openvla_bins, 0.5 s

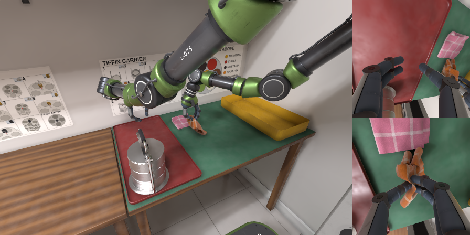R 95 4 927, 23 79 56, 89 -41 22, 0, tips 0 -6 143, 12 7 144, -12 8 145. L -181 -7 879, 32 75 58, 78 -56 30, 32, tips 0 25 145, 12 -24 147, -12 -24 146. Base. Camera 570, -4 -86 -50

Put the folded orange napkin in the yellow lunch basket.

141 102 121 133 125 125 0 128 128 128 128 128 128 128 128 128 128 128 128 128 128 128 65 128 128 128 128 128 128 128 128 128 128 128 128
